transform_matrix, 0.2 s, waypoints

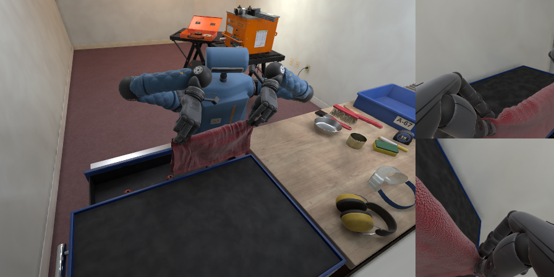R 560 -391 295, 4 -59 -80, 96 -20 20, 1, tips 16 34 125, 24 51 125, 6 51 125, -14 43 56. L 560 -118 296, 4 -59 -81, -95 23 -21, 0, tips 15 -35 125, 24 -52 125, 6 -51 125, -14 -43 57. Camera 1043 -533 715, -69 34 -64, 42 91 3
right matrix: 0.280 0.959 0.042 0.560 0.780 -0.202 -0.592 -0.391 -0.559 0.199 -0.805 0.295; gripper: 0.001; thumb: 0.016 0.034 0.125; index: 0.024 0.051 0.125; middle: 0.006 0.051 0.125; ring: -0.014 0.043 0.056
left matrix: -0.312 -0.950 0.036 0.560 -0.775 0.232 -0.588 -0.118 0.550 -0.211 -0.808 0.296; gripper: 0.000; thumb: 0.015 -0.035 0.125; index: 0.024 -0.052 0.125; middle: 0.006 -0.051 0.125; ring: -0.014 -0.043 0.057

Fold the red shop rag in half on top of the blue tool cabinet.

right matrix: 0.214 0.975 -0.058 0.550 0.779 -0.207 -0.592 -0.391 -0.589 0.081 -0.804 0.293; gripper: 0.000; thumb: 0.019 0.059 0.116; index: 0.023 0.038 0.120; middle: 0.006 0.040 0.120; ring: -0.013 0.043 0.056
left matrix: -0.242 -0.968 -0.062 0.549 -0.776 0.231 -0.587 -0.117 0.583 -0.095 -0.807 0.293; thumb: 0.019 -0.061 0.116; index: 0.023 -0.037 0.120; middle: 0.006 -0.041 0.120; ring: -0.013 -0.043 0.056
